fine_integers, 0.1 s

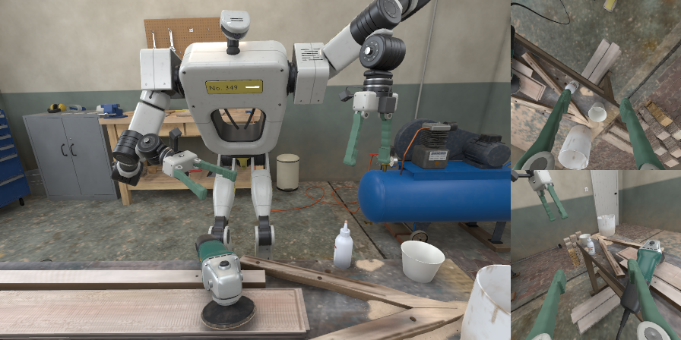R 538 -20 165, 45 85 -29, 89 -47 0, 124. L 555 366 234, 10 -5 -99, -40 91 -9, 100. Camera 1194 96 431, -94 -2 -33, -2 100 -2
53766,-1987,16531,-18149,-10976,-13512,12400,55474,36555,23425,-6358,29896,-1097,10000

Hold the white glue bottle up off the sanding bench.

55345,2931,15338,-18239,-10961,-13489,12400,57153,35537,23023,-2763,30270,-1089,10000
